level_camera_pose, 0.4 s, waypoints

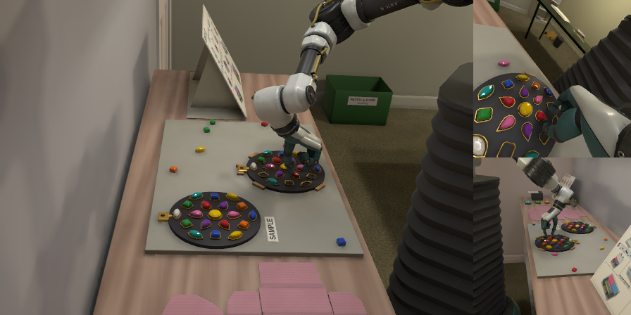R 199 657 1144, 0 100 0, 91 0 41, 13, tips 15 27 125, 15 67 126, 7 43 74, -10 41 65, -22 39 59. Base. Camera 1510, 3 49 87, 100 -6 0
R550664536500600500591500541013t500500500i500500500m500500500r500500500l500500500 B500500500

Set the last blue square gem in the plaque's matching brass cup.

R555663515500600500598500481015t500499500i500501500m499501501r500499501l500500499
